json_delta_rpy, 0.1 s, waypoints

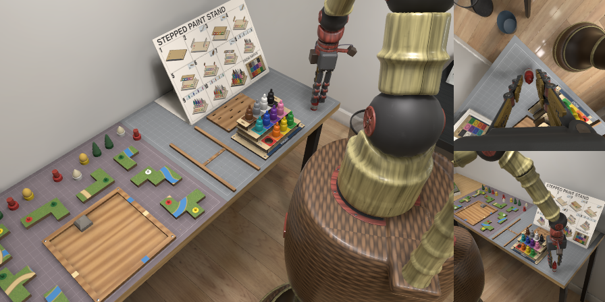R 149 -554 868, 1 1 -100, -25 97 1, 31. Base. Camera 229 581 1722, 14 -68 -72, -98 -20 0

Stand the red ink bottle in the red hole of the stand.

{"arm": {"position": {"x": -0.1, "y": -0.8, "z": 1.2}, "rotation": {"roll": -0.5, "pitch": 0.4, "yaw": 0.0}, "grip": 0.10}, "base": {"forward": 0.1, "left": -0.4, "turn_left": 0.0}}
